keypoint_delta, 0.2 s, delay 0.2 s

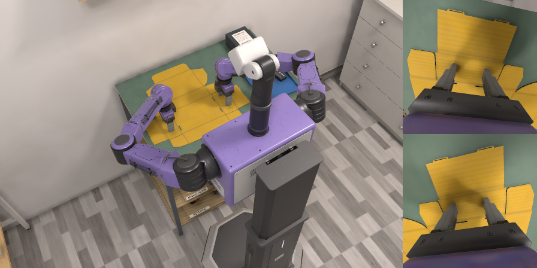R 23 1460 1266, 0 100 0, 45 0 -89, 61. L -242 1460 1125, 0 100 1, -45 -1 89, 61. Base. Camera 1475, -5 81 59, 100 6 0

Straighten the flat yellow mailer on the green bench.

R488510506493500502507500499 L493509487494501499508499496 B500500500
